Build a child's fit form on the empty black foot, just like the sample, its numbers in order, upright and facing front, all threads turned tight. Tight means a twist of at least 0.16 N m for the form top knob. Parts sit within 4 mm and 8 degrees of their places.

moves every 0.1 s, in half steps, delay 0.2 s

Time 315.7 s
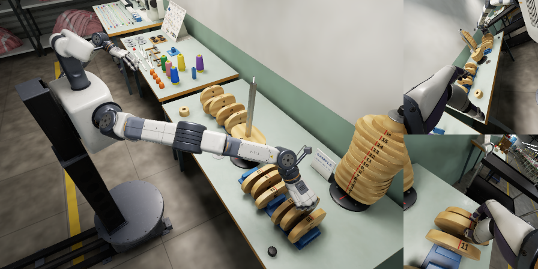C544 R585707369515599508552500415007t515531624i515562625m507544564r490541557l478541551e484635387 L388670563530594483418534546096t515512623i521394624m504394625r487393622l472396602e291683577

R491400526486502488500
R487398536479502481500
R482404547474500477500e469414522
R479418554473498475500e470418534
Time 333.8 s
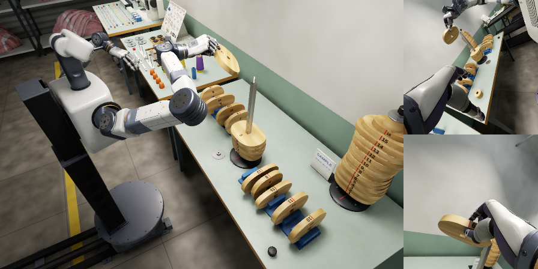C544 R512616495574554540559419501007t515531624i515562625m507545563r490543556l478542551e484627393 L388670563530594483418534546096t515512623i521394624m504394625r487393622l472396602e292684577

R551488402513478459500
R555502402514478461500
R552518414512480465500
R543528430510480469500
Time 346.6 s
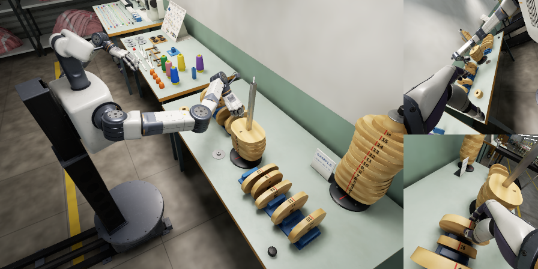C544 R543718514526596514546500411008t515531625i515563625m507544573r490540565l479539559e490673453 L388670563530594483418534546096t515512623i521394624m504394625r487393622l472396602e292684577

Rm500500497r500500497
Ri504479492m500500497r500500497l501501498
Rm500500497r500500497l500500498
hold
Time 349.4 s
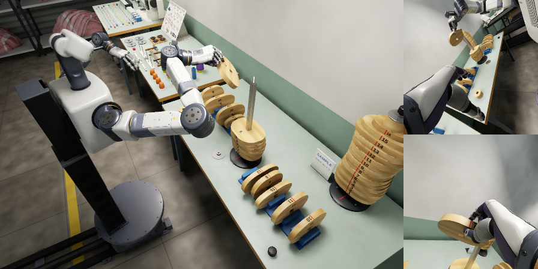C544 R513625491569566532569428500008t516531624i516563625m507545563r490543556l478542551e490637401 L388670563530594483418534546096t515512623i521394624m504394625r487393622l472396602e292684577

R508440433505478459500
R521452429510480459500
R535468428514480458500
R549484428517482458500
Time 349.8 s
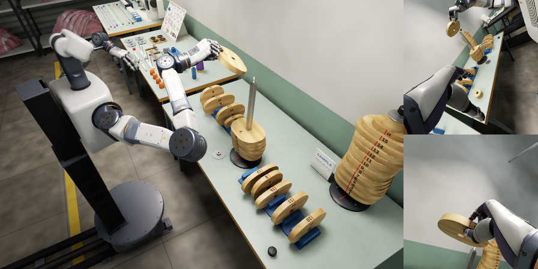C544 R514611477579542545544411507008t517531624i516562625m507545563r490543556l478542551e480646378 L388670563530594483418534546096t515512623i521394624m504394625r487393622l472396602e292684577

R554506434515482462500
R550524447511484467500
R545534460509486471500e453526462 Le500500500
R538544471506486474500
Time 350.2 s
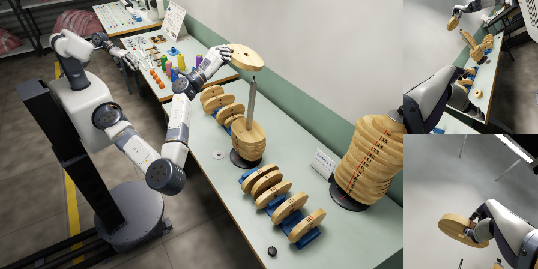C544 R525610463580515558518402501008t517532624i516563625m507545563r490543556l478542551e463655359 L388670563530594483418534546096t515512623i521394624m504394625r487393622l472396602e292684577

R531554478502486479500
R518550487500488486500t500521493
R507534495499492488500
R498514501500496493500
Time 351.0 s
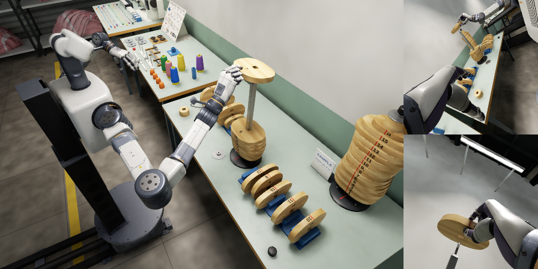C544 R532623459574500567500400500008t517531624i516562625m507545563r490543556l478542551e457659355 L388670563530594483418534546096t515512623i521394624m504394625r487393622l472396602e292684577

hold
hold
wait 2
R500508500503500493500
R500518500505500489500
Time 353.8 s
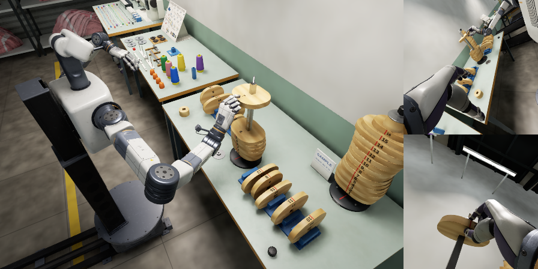C544 R532660458574491567490401496008t515531624i516562625m507545563r490543556l478542551e466658361 L387670563530594483418534546096t515512623i521394624m504394625r487393622l472396602e292684577

R500596500
R500588500
R500574500
R498560501
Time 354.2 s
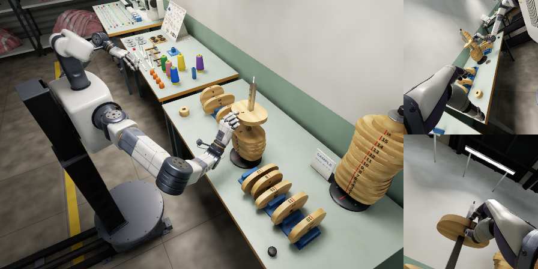C544 R532682458574491567491400497008t516531624i516562625m507545563r490543556l478542551e475660370 L388670563530594483418534546096t515512623i521394624m504394625r487393622l472396602e292684577

R498548501e513526522
R500534500
R500524500
R500510500
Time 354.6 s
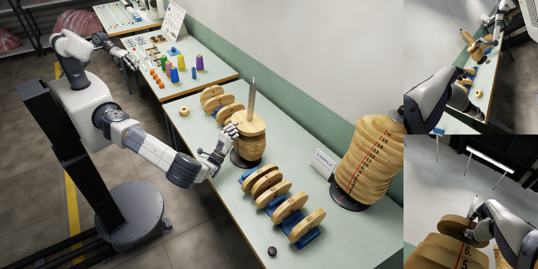C544 R531695458574491567491400497008t516531624i516562625m507545563r490543556l478542551e479665376 L388670563530594483418534546096t515512623i521394624m504394625r487393622l472396602e292684577

hold
hold
hold
Rt500510497i501488496
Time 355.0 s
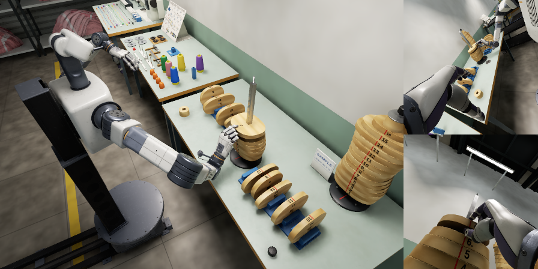C544 R531697458574491567491400497007t516532624i516563625m507545563r490543556l478542551e479666377 L387670563530594483418534546096t515512623i521394624m504394625r487393622l472396602e292684577

Rt500499500i500499500
Rt500498500i500502500
Rt500495500i501503500
Rt500494500i501503499
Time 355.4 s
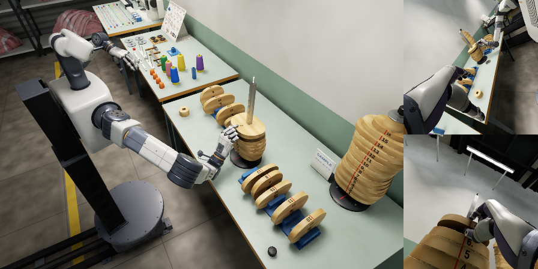C544 R531697458574491567491400497009t516532624i516566626m507545563r490543556l478542551e479666377 L387670563530594483418534546096t515512623i521394624m504394625r487393622l472396602e292684577

hold
Rt500493501i500501500
Rt500492501
Rt500492501
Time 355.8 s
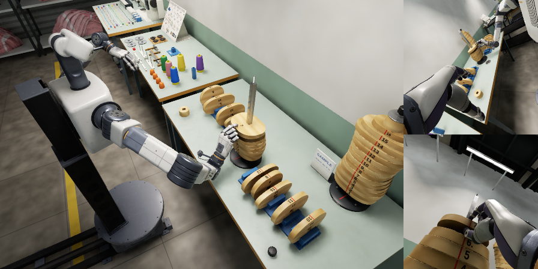C544 R531696458574491567490401497011t516531623i517568625m507545563r490543556l478542551e479666377 L387670563530594483418534546096t515512623i521394624m504394625r487393622l472396602e292684577

Rt500491501
R496504498t500490501
R487506495t500490501
R477506489t500490501
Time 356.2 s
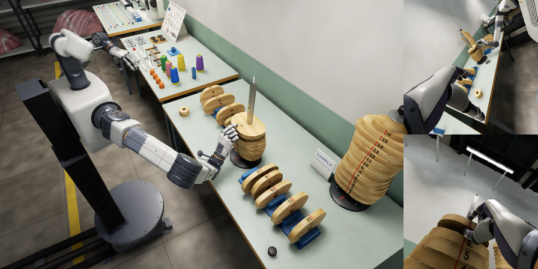C544 R531696458574491567490401497013t516529624i517568626m507545563r490543556l478542551e479666376 L387670563530594483418534546096t515512623i521394624m504394625r487393622l472396602e292684577

R472504485
R472500485501502504500
R474498487503506508500
R478498486505510514500t499504500i499500500m500499504r500499502l500499501
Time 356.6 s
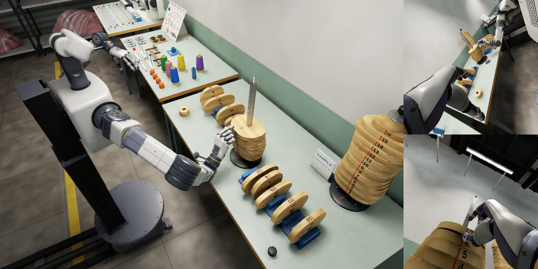C544 R525697455574492566492400497022t516520624i517568626m507545563r490543556l478542551e477665373 L388670563530594483418534546096t515512623i521394624m504394625r487393622l472396602e292684577

R486498483506514523500t499505500m500498507r500498506l501498505
R491498477508518529500t499505500m499498508r500499504l501499504
R499498474510520532500m499500506r500497504l501498504
R506500471512520531500m500500502r500498504l500499504
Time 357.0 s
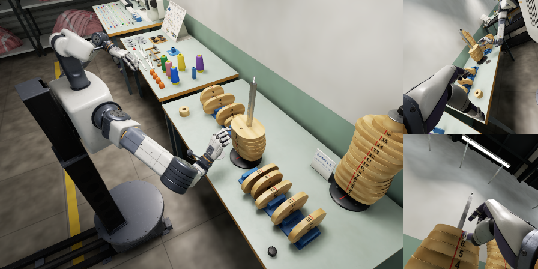C544 R522697451581501558507401492017t515524624i516569626m507543570r490541560l478540555e474663369 L388670563530594483418534546096t515512623i521394624m504394625r487393622l472396602e292684577

R512500469511520529500m500500502l500499504
R518500467509520530500m500500502r500500502l500500502
R523500467509520530500r500500502l501500501
R527502466509520530500i499500500r500501501
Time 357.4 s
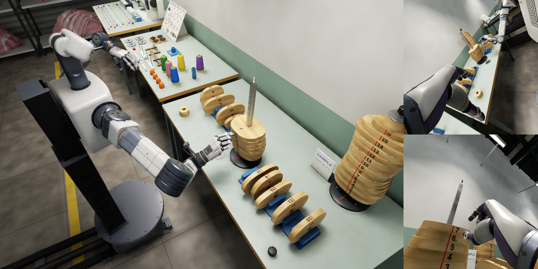C544 R525697444587516546528406481016t515525625i516569626m506543573r490539564l478539559e470660365 L388670563530594483418534546096t515512623i521394624m504394625r487393622l472396602e292684577

R530502466510520532500r500501501
R532502465510520532500
R533502464509518530500
R534502466508518531500e476492480
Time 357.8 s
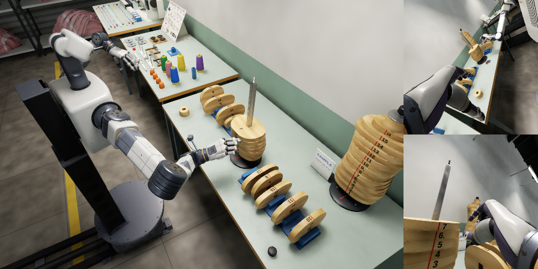C544 R531699436587534535545416469016t515525625i515569626m506543574r490540566l479539559e466657361 L388670563530594483418534546096t515512623i521394624m504394625r487393622l472396602e292684577

R536504467508520531500e480496485
R537504466509520530500e484496487
R539504465510520532500e486496488
R537506466509520533500e491498494
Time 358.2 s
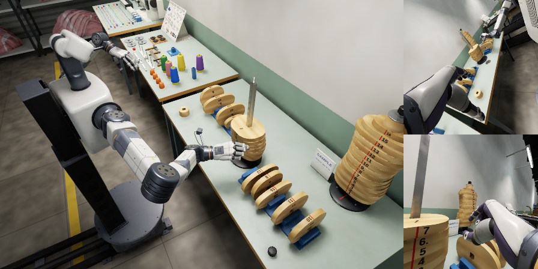C544 R539700428582551526557431457016t515525625i515569626m506543574r490540566l479539559e462655358 L387670563530594483418534546096t515512623i521394624m504394625r487393622l472396602e292684577

R538508468508520531500e496500498
R538508468508520531500e500502500
R538508468509520533500
R538510468509520533500
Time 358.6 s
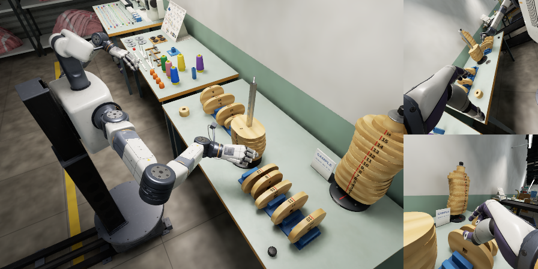C544 R547702421571568519565449443016t515525625i515569626m506543574r490540566l479539559e461655357 L387670563530594483418534546096t515512623i521394624m504394625r487393622l472396602e292684577

R537510469509520530500
R536510472509520530500
R535512473508520531500
R533512474508520531500
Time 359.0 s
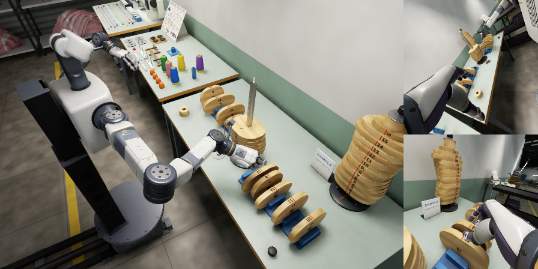C544 R554705414555582515565469431016t515525625i515569626m506543574r490540566l479539559e463656359 L387670563530594483418534546096t515512623i521394624m504394625r487393622l472396602e292684577

R530514476509520530500
R525516480509520530500
R521518485509520530500
R516518491507516524500
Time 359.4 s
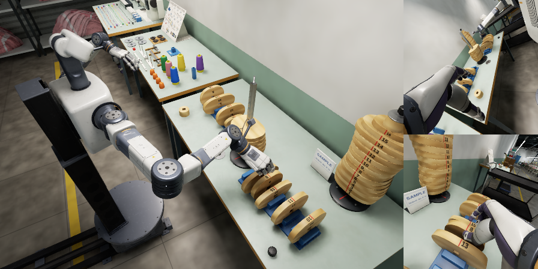C544 R560709409537592514559489420016t515525625i515569626m506543574r490540566l479539559e469656364 L387670563530594483418534546096t515512623i521394624m504394625r487393622l472396602e292684577

R508514494506512518500
R502508496503508510500
hold
hold
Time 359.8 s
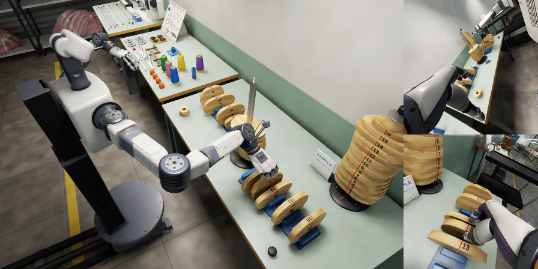C544 R562712407525596516552501414016t515525625i515569626m506543574r490540566l479539559e473656368 L388670563530594483418534546096t515512623i521394624m504394625r487393622l472396602e292684577

hold
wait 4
R500508500498500501500
R500518500
R500528500498500501500
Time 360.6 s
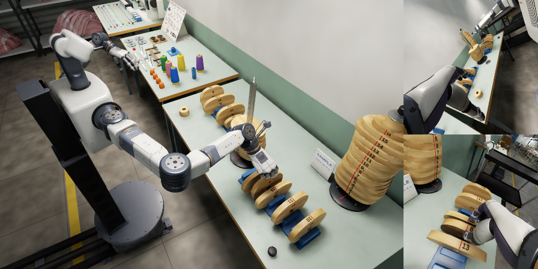C544 R562712407525596515552500414016t515525625i515569626m506543574r490540566l479539559e473656368 L387670563530594483418534546096t515512623i521394624m504394625r487393622l472396602e292684577

R500530500
R499526498
R500520500
hold
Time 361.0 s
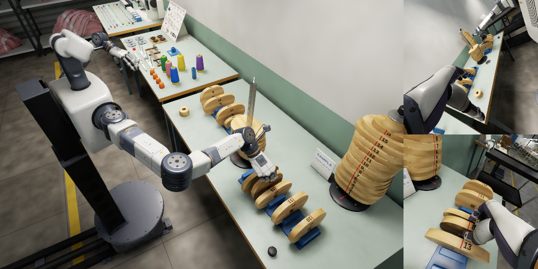C544 R562718407524596514552500414016t515525625i515569626m506543574r490540566l479539559e474657369 L388670563530594483418534546096t515512623i521394624m504394625r487393622l472396602e292684577

hold
hold
Rt500506500i500494500
hold
Rt500505500i500494500
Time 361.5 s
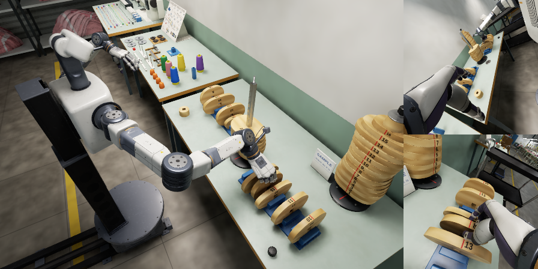C544 R562719407524596514552500414014t515526625i515568626m506543574r490540566l479539559e474657369 L387670563530594483418534546096t515512623i521394624m504394625r487393622l472396602e292684577

Rt500505500i500498500
Rt501507498i502491498m500500499
Rt502515495i503483494m500500497r500500497l500500498
Rt502520492i504477491l501500497
Ri503479492m500500497r500500497
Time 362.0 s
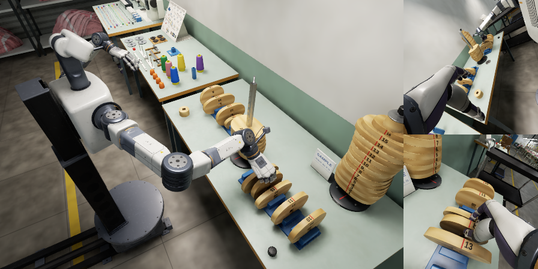C544 R562719407524596514552500414008t515531625i516563626m506543573r490540566l479539559e474657369 L387670563530594483418534546096t515512623i521394624m504394625r487393622l472396602e292684577

Rt502522492i503479492m500500497r500500497l501501497
Rm500500497r500500497
Rm500500497r500500497l500500498
Rm500500497r500500497l500500498
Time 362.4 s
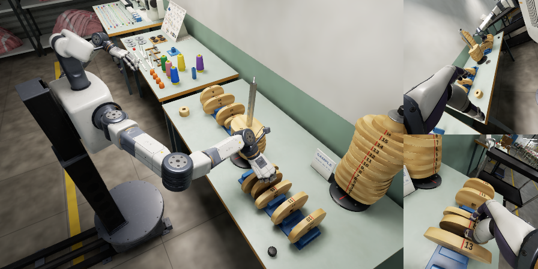C544 R562719407524596514552500414007t515531624i515562625m506543569r490540561l479539555e474657369 L388670563530594483418534546096t515512623i521394624m504394625r487393622l472396602e292684577

R500494500
R500480500m500500497r500501498l500501498
R500464500
R498450501
